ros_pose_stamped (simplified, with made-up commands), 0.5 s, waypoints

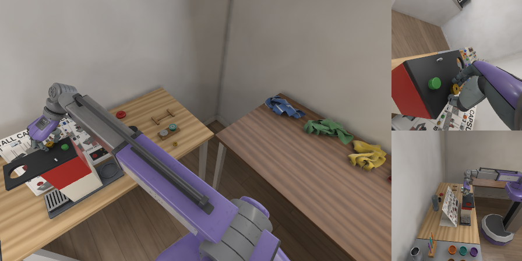R 707 361 306, 30 21 -93, -42 90 7, 29, tips 15 26 122, 24 69 123, 7 69 123, -9 31 78, -18 32 69. Base. Camera 22 129 894, 55 -36 -75, -55 -84 0
pose: {position: {x: 0.7067, y: 0.3612, z: 0.3059}, orientation: {x: -0.205, y: 0.961, z: 0.074, w: 0.169}}
gripper: {position: 0.0289}
thumb: {thumb_x: 0.0146, thumb_y: 0.0255, thumb_z: 0.1220}
index: {index_x: 0.0239, index_y: 0.0694, index_z: 0.1230}
middle: {middle_x: 0.0066, middle_y: 0.0694, middle_z: 0.1230}
ring: {ring_x: -0.0090, ring_y: 0.0315, ring_z: 0.0780}
little: {little_x: -0.0181, little_y: 0.0321, little_z: 0.0694}
base: {forward: 0.0000, left: 0.0000, turn_left: 0.000}

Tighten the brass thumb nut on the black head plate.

pose: {position: {x: 0.7094, y: 0.3610, z: 0.3065}, orientation: {x: -0.464, y: 0.867, z: 0.119, w: 0.138}}
gripper: {position: 0.0286}
thumb: {thumb_x: 0.0148, thumb_y: 0.0259, thumb_z: 0.1221}
index: {index_x: 0.0239, index_y: 0.0689, index_z: 0.1227}
middle: {middle_x: 0.0066, middle_y: 0.0693, middle_z: 0.1229}
ring: {ring_x: -0.0087, ring_y: 0.0310, ring_z: 0.0774}
little: {little_x: -0.0180, little_y: 0.0322, little_z: 0.0701}
base: {forward: 0.0000, left: -0.0001, turn_left: 0.000}
